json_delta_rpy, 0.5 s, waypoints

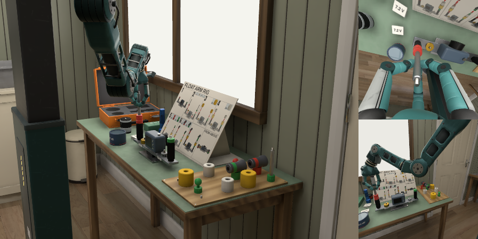R 378 409 190, -1 -1 -100, -25 -97 1, 1, tips 0 -15 150, 9 5 151, -1 1 147. Base. Camera -346 -1297 635, 46 85 -27, 88 -48 0

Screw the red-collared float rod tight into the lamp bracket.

{"arm": {"position": {"x": 9.1, "y": 4.2, "z": 1.9}, "rotation": {"roll": 0.2, "pitch": -0.6, "yaw": -11.2}, "grip": 0.26, "thumb": {"thumb_x": 0.0, "thumb_y": 33.0, "thumb_z": -24.0}, "index": {"index_x": -37.6, "index_y": -21.8, "index_z": -39.9}, "middle": {"middle_x": 29.9, "middle_y": -17.0, "middle_z": -34.9}}}
